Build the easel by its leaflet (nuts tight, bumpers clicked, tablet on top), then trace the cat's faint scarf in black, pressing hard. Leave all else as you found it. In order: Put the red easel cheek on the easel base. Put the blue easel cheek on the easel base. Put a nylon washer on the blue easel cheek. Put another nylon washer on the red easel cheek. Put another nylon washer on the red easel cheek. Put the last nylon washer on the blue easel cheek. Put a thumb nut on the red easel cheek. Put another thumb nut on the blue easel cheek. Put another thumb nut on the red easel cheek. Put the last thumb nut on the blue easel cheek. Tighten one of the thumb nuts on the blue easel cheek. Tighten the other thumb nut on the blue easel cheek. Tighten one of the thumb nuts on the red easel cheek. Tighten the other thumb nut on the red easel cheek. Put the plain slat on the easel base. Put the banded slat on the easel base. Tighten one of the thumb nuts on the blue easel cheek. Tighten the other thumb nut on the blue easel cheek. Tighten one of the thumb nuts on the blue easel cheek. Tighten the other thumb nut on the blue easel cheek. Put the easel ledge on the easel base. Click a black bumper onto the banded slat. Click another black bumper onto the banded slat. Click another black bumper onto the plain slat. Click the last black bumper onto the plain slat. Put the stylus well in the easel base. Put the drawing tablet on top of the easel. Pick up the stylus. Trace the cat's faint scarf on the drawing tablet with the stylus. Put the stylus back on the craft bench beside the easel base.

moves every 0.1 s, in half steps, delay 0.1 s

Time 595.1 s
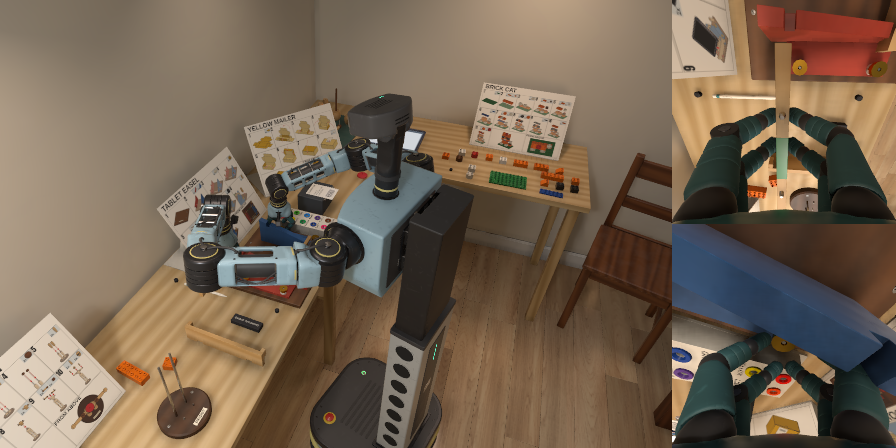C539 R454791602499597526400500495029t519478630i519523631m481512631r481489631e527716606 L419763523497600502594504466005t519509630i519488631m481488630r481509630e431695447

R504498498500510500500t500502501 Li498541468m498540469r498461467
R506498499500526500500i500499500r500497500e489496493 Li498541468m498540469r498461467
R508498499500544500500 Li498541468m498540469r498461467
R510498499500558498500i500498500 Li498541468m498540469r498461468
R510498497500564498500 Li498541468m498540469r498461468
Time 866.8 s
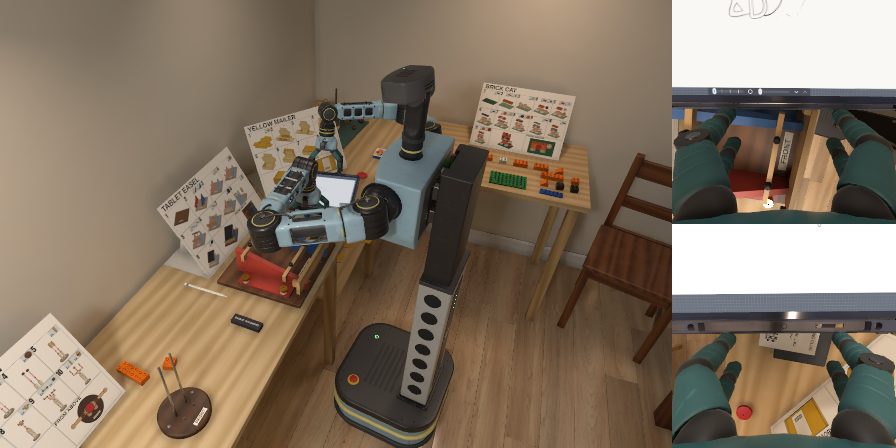C539 R495759651497597476402501518100t519442631i519558631m481558631r481442631e574707670 L483760581505597523598500482100t519558631i519442631m481442631r481558631e460709494

B500502501
hold
B500501500
Rt505503501 B499502501
B499503502
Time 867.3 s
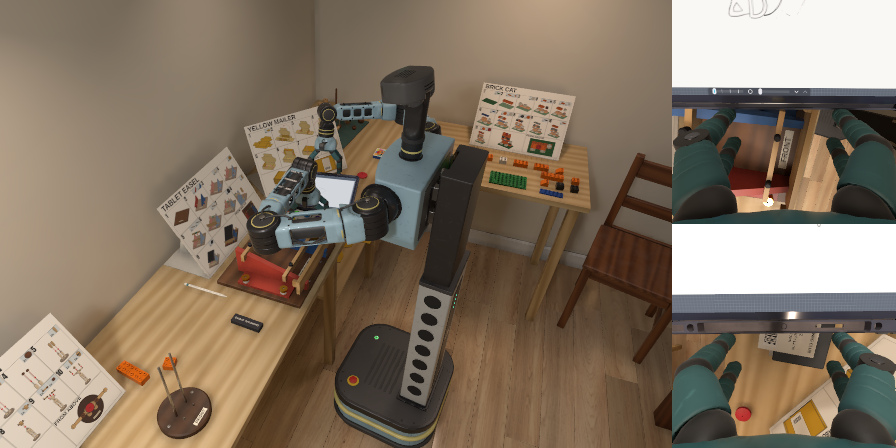C539 R495759650497597476402501518100t519442631i519558631m481558631r481442631e573707670 L483760580505597523598500482100t519558631i519442631m481442631r481558631e460709493

Rt505504501 B499505503
Ri500494502 Lt506501500 B499506503
B499507504
B499508504
B499509505
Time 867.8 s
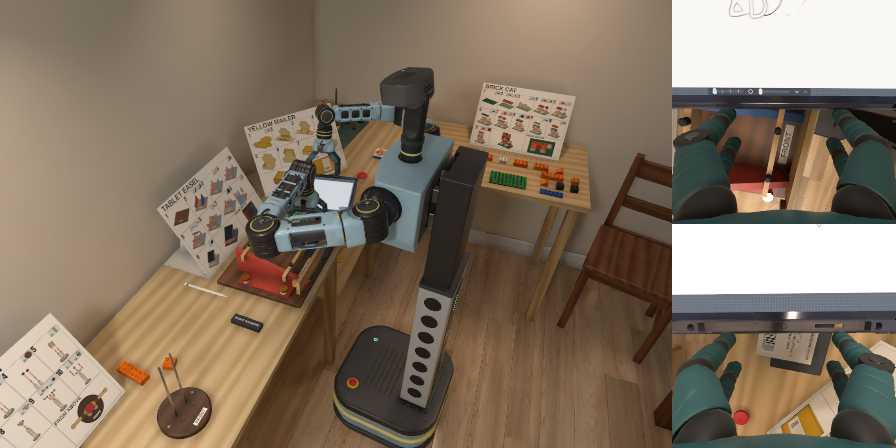C539 R493759646497597476401501517100t519442631i519558631m481558631r481442631e571707667 L482760576504597523599500484100t519558631i519442631m481442631r481558631e459709490

B498510505
B498510506
B498511506
B499511506
B499511506
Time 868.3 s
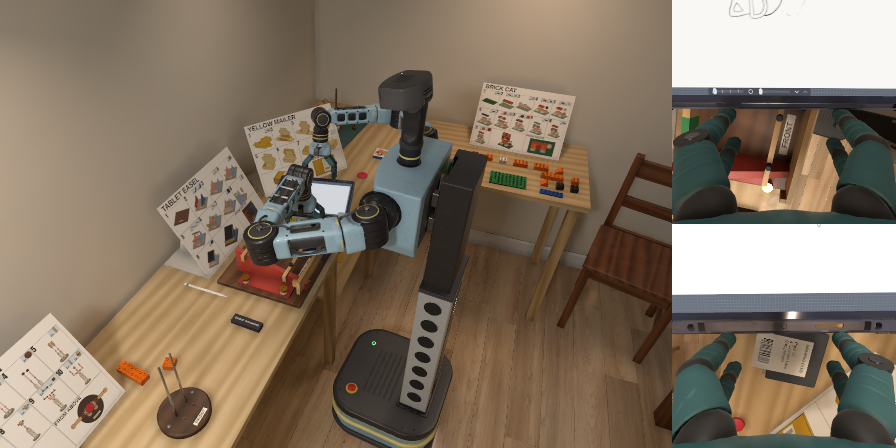C539 R489759639497597476401501514100t519442631i519558631m481558631r481442631e567707662 L479760569504597523599500486100t519558631i519442631m481442631r481558631e459709481

Lt505500499 B498511506
B498511506
B498510505
Ri500493501 B499510505
B499509505
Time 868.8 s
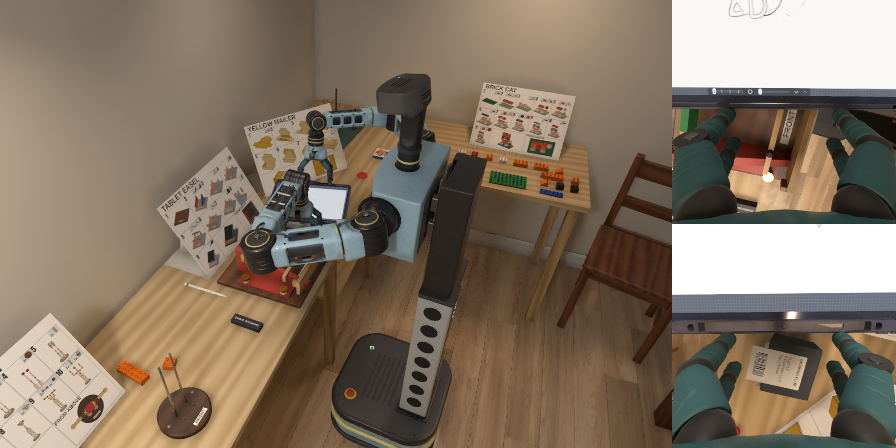C539 R485759632498597476401501513100t519442631i519558631m481558631r481442631e563707656 L477760562503597523599500488100t519558631i519442631m481442631r481558631e458709474

B499508505
B499507504
Lt506501500 B499506503
B499505502
hold
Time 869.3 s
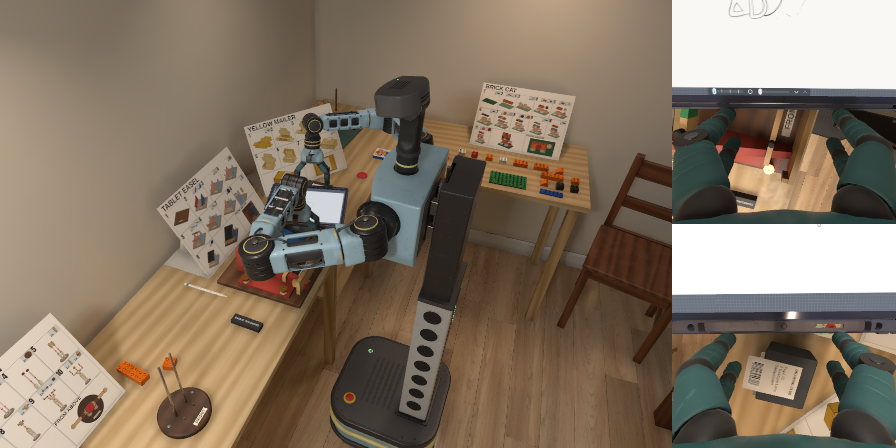C539 R483759628498597476401501511100t519442631i519558631m481558631r481442631e560707653 L475760557503597524599500489100t519558631i519442631m481442631r481558631e458709469

B499502501
hold
Ri500493502 B500502501
B500503502
B500505503
